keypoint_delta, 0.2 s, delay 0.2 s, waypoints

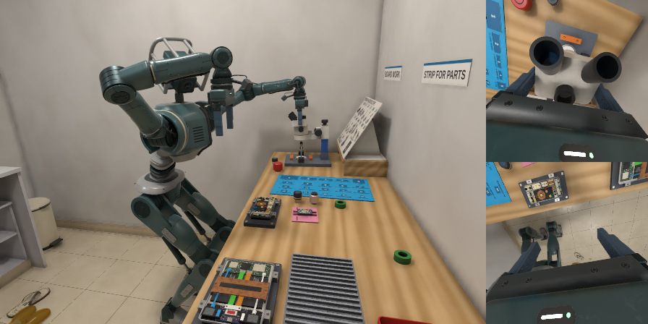R -64 152 882, 0 100 0, -22 0 -98, 110. L 305 246 1555, 4 100 0, 19 -1 98, 102. Base. Camera 484, -1 29 96, 100 5 0

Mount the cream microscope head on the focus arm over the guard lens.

R499500500 L500502500498500490502500510 B500500500
